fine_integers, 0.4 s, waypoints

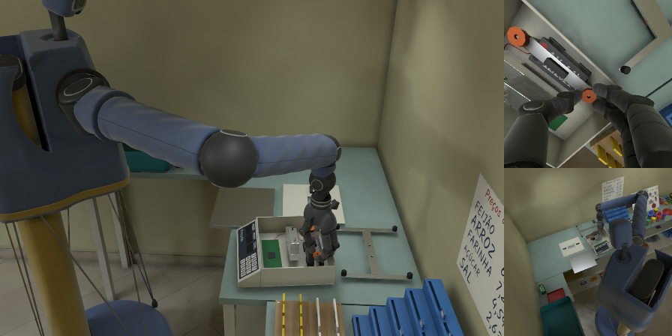R 625 -599 87, 1 0 -100, 24 -97 0, 16, tips 0 -21 177, 15 17 177, -15 18 178. Base. Camera -79 -1553 1048, 39 78 -49, 89 -45 -1
62471,-59879,8689,-31166,-3716,-86,1613,0,-2121,17661,1517,1712,17737,-1517,1774,17755,0,0,0

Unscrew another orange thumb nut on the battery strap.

62617,-59915,8860,-31184,3880,-48,2191,0,-2314,17606,1517,2047,17743,-1517,2108,17760,1,-1,-3
